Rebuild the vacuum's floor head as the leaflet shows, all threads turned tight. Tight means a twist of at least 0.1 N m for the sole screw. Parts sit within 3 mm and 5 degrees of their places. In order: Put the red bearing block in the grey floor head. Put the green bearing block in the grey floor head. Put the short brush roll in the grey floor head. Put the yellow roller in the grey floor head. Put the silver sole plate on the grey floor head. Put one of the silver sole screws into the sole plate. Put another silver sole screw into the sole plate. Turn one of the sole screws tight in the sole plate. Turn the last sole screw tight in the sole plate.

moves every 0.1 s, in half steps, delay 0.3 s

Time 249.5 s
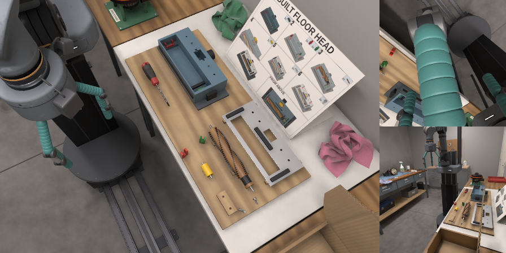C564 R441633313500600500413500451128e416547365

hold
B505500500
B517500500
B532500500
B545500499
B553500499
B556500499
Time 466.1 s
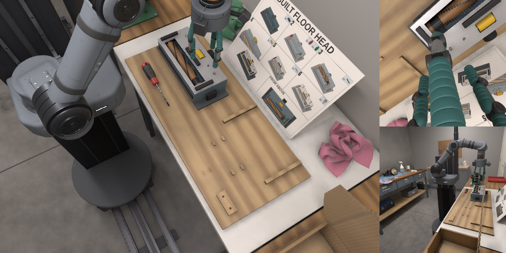C564 R512670395500600500444500583070e465590361

hold
hold
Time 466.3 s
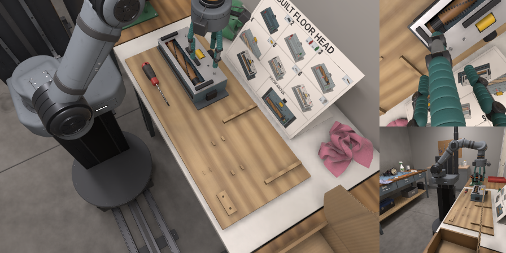C564 R512670395500600500444500583070e465590361

done
